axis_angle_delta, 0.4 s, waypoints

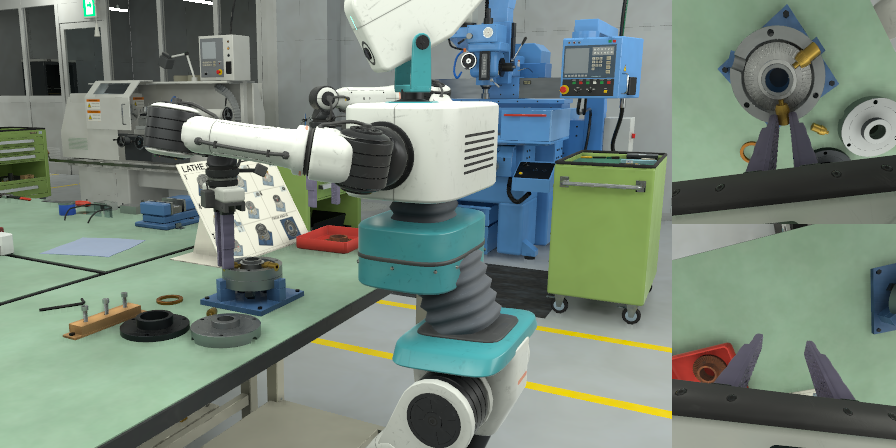R 424 -260 979, 0 0 -100, 35 94 0, 64. L 453 103 896, 0 0 -100, -87 49 0, 17. Base. Camera -457 1191 1256, 49 -85 -20, -86 -50 0

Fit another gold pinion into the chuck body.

right position: 0.0 0.0 0.0; rotation: -0.96 -0.09 0.26 0.1; gripper: 6.5
left position: 0.0 0.0 -0.1; gripper: 3.2
base: 0.0 0.0 0.0
